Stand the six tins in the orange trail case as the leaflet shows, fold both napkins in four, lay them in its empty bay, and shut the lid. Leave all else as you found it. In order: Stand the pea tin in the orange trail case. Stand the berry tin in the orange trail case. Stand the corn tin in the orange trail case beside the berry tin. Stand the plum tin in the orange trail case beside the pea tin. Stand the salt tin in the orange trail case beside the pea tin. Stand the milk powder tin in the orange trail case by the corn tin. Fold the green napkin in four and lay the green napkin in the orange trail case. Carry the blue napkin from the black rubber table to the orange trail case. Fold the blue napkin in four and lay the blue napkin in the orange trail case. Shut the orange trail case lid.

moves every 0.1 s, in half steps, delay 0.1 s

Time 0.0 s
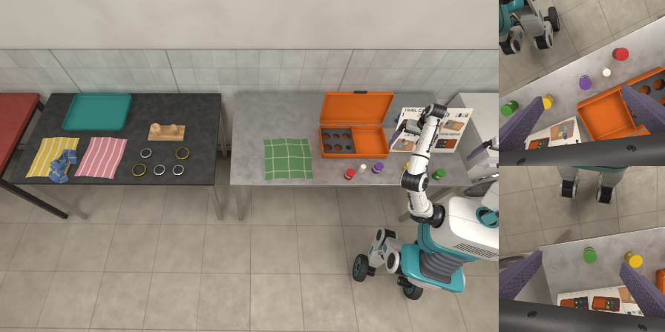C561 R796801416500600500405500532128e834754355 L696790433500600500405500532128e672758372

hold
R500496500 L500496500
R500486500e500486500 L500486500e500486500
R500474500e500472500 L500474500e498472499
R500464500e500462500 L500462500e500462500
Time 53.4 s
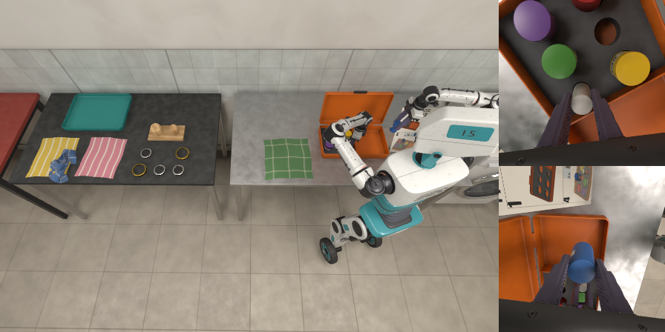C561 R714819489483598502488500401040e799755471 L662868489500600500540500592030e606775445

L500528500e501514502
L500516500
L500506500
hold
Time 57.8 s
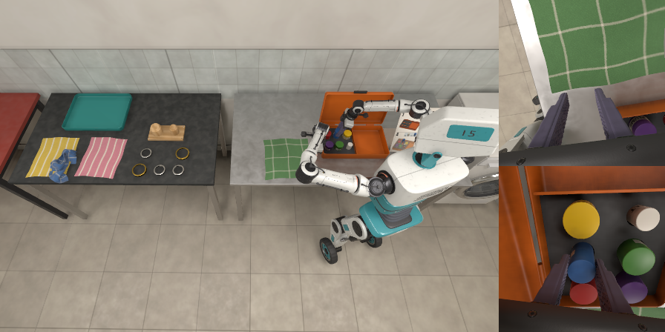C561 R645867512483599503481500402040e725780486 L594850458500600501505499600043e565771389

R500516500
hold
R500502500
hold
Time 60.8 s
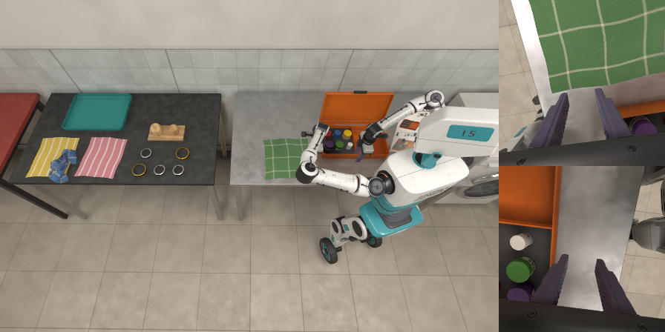C561 R661850455500600500496500400044e726755480 L594850458500600500505500600043e565771389

hold
B499500501
B493500507
B483500518
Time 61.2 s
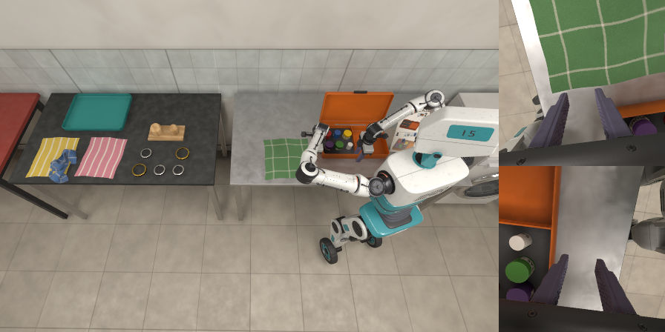C561 R661850454500600500496500400044e726755480 L594850457500600500504500600043e565771389

B472499530
R498498496 L499498494500500500500 B461498542
B452498552
L499498496 B444497560
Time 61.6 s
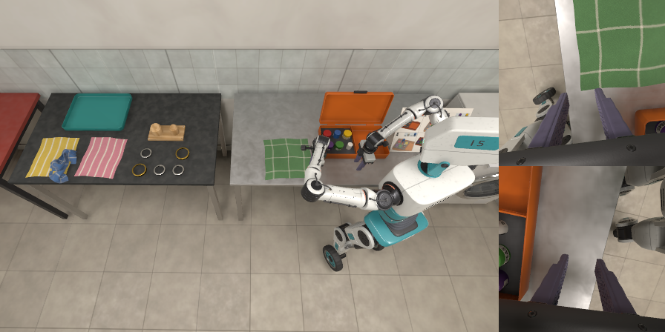C561 R658850437500600500506500400044e722755471 L592851433500600500494500600043e569771367

R501500496 B439497565
B437496568
B436496569
R500500502 B438496568
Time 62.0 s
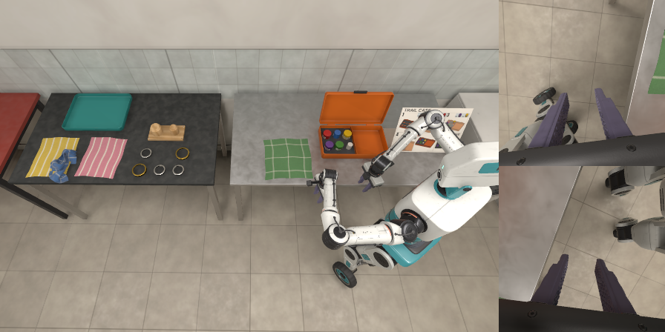C561 R659850402500600500526500404044e714755449 L595850384500600500474500597043e585771317

B442496564
B447497557
B455498548
B465498538
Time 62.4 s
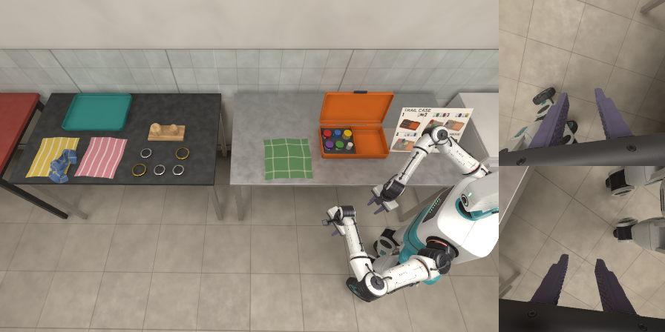C561 R667850371500600500544500410044e712755427 L607850342500600501456499590043e611771272

L500502504 B476499527
B487500515
R499502504 L498502504 B499500507
B512500511
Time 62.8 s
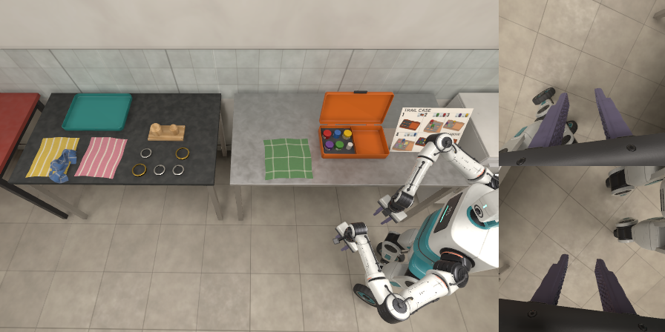C561 R671850360500600500550500414044e712755417 L614850326500600501450499587043e626771253

B524501523
B534501537
R496500497 B544502548
L500502498 B552503557
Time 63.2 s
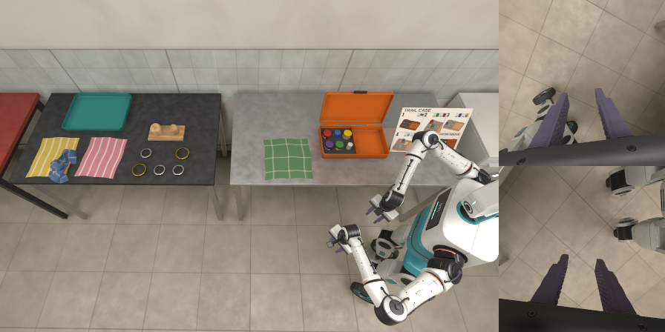C561 R659850361500600500557500418044e699755420 L604850323500600500443500582043e623771252

B558504564
B562504568
L499500497 B564504569
B563504569
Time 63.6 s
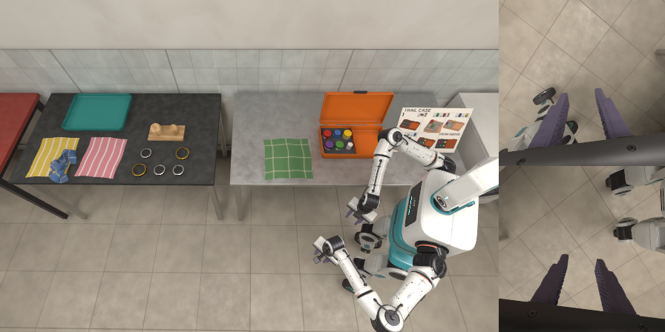C561 R631850358500600500572500431044e660755424 L585850310500600500428500569043e618771244

B560504566
B555503560
B548503553
B539502543
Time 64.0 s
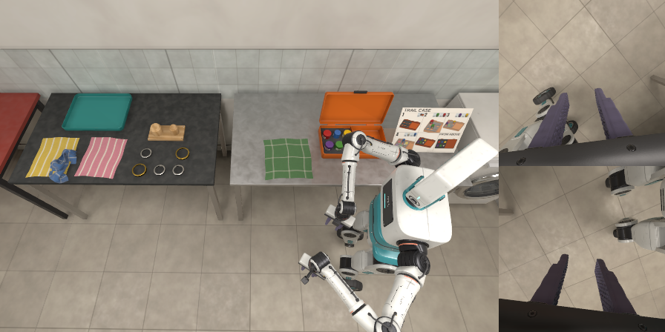C561 R605850350500600500584500446044e620755420 L569850293500600500416500554043e614771235

L502500501 B529501532
B517500519
B507500507
R502498501 L502498501 B502500495
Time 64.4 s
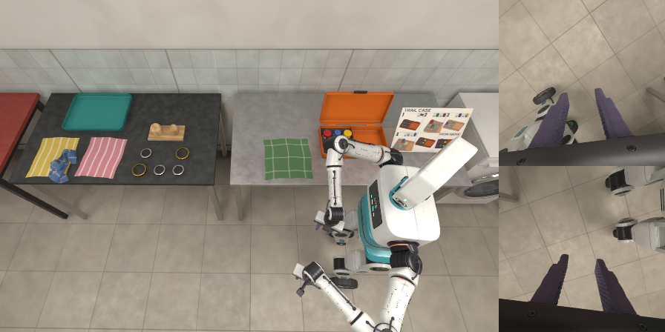C561 R594850345501600500589500454044e599755414 L563851285500600500412500547043e613771230

B503500485
L499500502 B507500476
R497502503 L497500503 B512499468
B515499459
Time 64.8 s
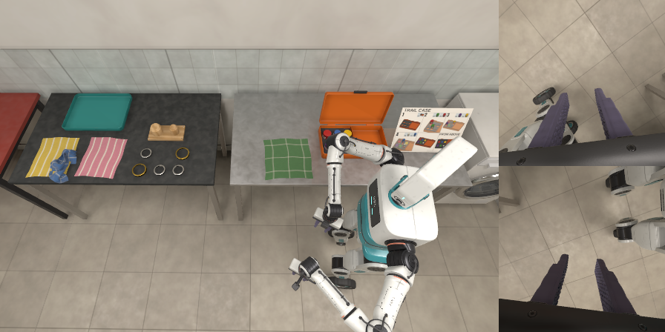C561 R592850349500600500586500449044e600755418 L558850292500600500414500551043e606771233

B517499451
L499500502 B518499444
B520499438
B522499432
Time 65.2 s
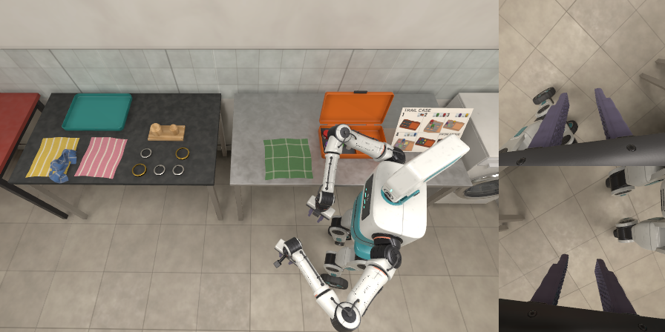C561 R585850365500600500577500436044e604755430 L542850313500600500423500564043e583771246

B524499427
L499500502 B525498424
B526498422
R501500502 B526498420
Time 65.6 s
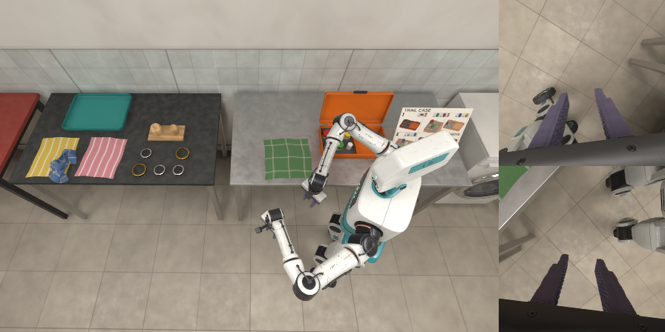C561 R580850387500600500561500420044e613755446 L527850347500600500440500580043e552771272

B526498419
B525498421
B525498423
B524498426
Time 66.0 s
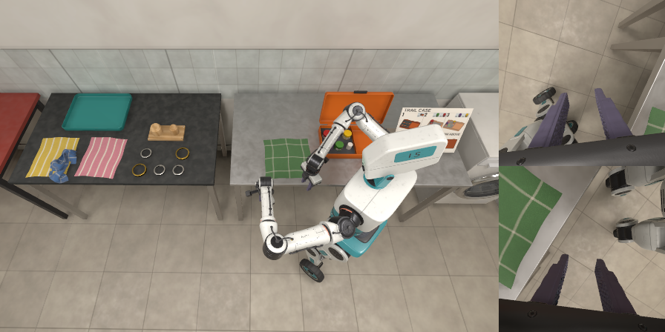C561 R581850412500600500539500408044e627755462 L519850386500600500461500592043e525771307

B523499429
B521499435
B519499441
L500500498 B517499448
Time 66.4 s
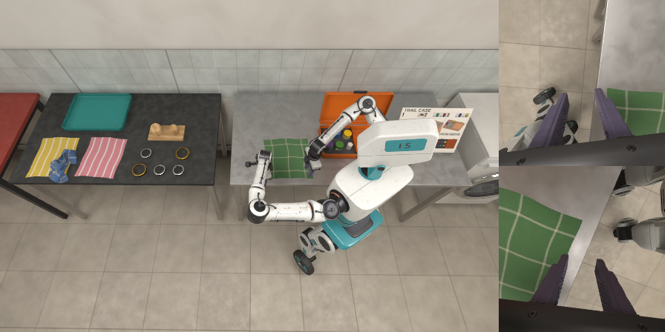C561 R586850433500600500519500402044e642755472 L520850421500600500481500598043e509771344

R500500498 B515499455
B512500463
B509500472
B506500481
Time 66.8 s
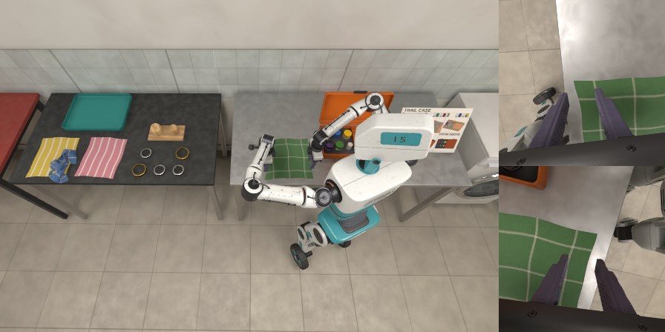C561 R591850445500600500506500400044e652755477 L524850441500600500494500600043e503771368

L499500498 B503500491
R499498498 L499500496
hold
hold
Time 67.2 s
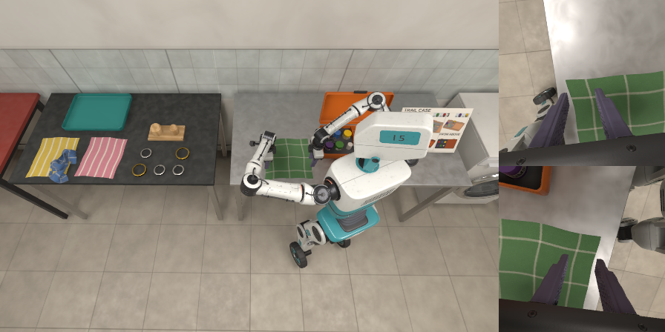C561 R592850447500600500504500400044e655755478 L525850445500600500496500600043e502771374

hold
R500504500 L500504500
R502518495 L502518495
R505538490 L505538492
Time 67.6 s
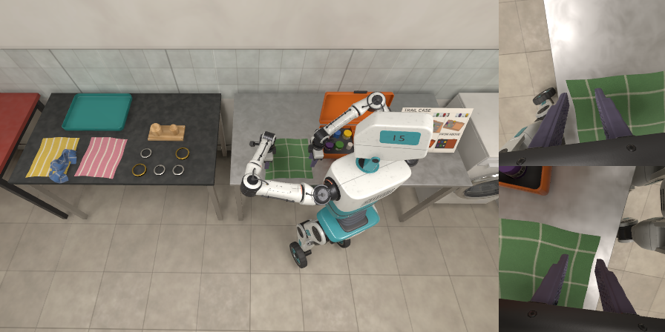C561 R592851447500600500504500400044e655755478 L525851444500600500496500600043e502771374

R507562485502502499500 L510562486502502499500
R510580481503502501500 L512580481
R511588477503502501500e468532493 L512586481503502501500
R511584479503502501500e466532489 L513584483503502501500
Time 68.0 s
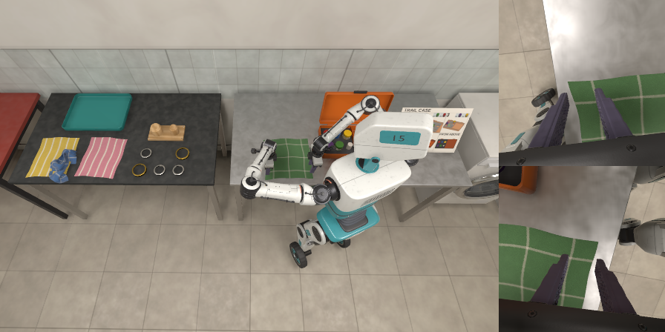C561 R594866443500600501503501400044e651761478 L527866441500600501497499600043e501776373

R509570484e474532493 L510568488
R505554490e481528494 L505552492502500499500e496526501
R501540497e486524497 L501540497
R500532500e495530504 L499534498
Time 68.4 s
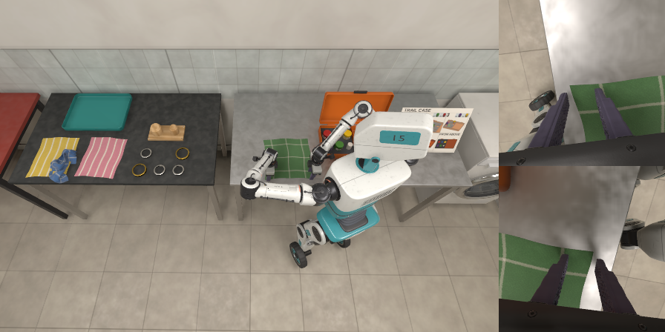C561 R596880440500600502502502400044e644768476 L529880438500600502498498600043e501781375

R500520500e500524506 L500520500
Re501512504
hold
hold
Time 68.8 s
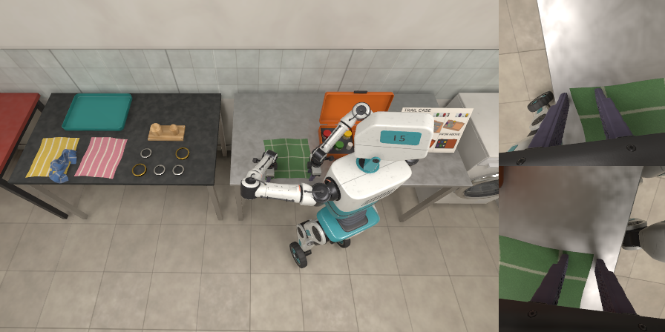C561 R595883440500600502502502400044e644772477 L529883439500600502498498600043e501783376

R500504500500500500494 L499504498499500498495
R500504500500500500489 L500504500499500498489
R500504500501500502500
R503504501501500502491 L500504500501500497485
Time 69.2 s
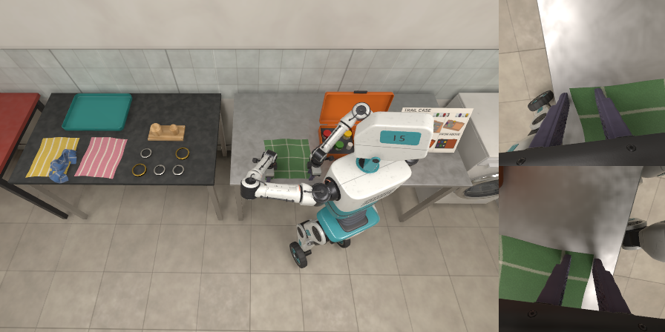C561 R595883440499600502502503400033e644772477 L529883439500600502498498600033e501783376

hold
R501504502500500500493 L499504496499500498492
hold
R500504500501500502495 L499504498499500498495
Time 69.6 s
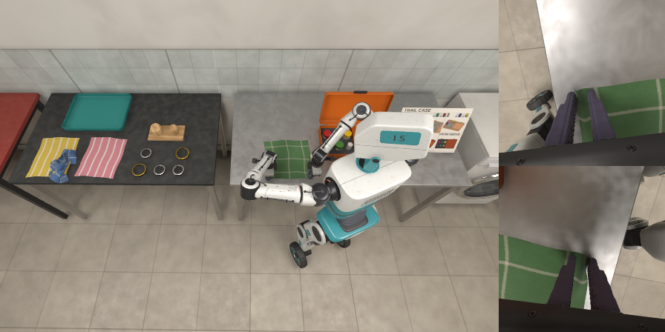C561 R595883440498600503502503400020e644772477 L529883439502600503498497600020e501783375

hold
R502504499501500502494 L499504498499500498495
L499502498501500497500
R502504499501500502497 L499504498501500497497
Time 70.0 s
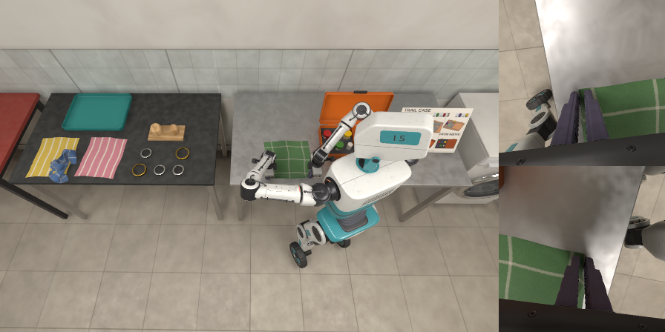C561 R595883440497600504502504400009e644771476 L529883439503600504499496600010e501783374

L499504498502500499500
hold
R502504499503500501500 L499504498501500497500
Re501508502 L499504498501500497500
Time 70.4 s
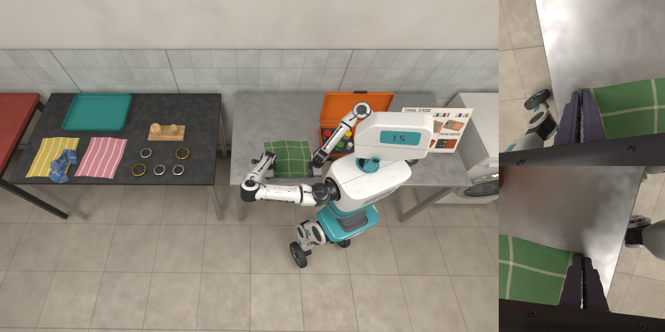C561 R595883440496600505502505400004e644771476 L529883439503600505499495600005e501783373

Re508518510
R501504502500500500500 L499504498499500498500
R501504502501500502500e507514508 L500504500499500498495
Re506508506
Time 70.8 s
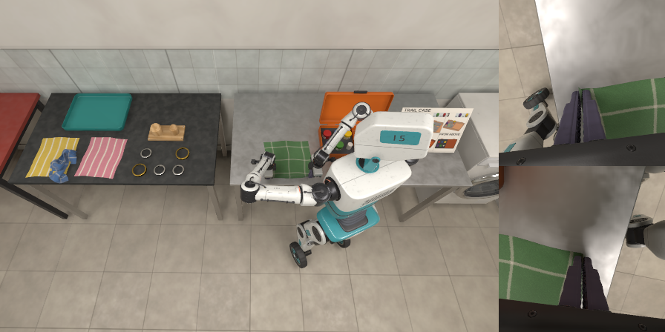C561 R595883440495600506502506400004e645773477 L529883439504600506499494600005e500783371

L499504498499500498500
R502500499 L499500498
R501486502497500499500 L498486501
R500464506497500499495 L499464504496500501500
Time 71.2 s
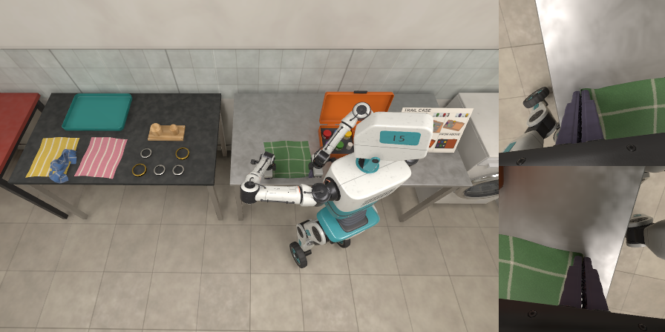C561 R596882440495600506502506400003e645773478 L529882438505600506498494600002e500784371

R501436508497500497500 L501434508495498504500
R501416508494498494500 L502414510494498506500
R501404508493498492500e532452505 L503404508492498507500
R504400505494498494500e530452502 L506400504491500505500
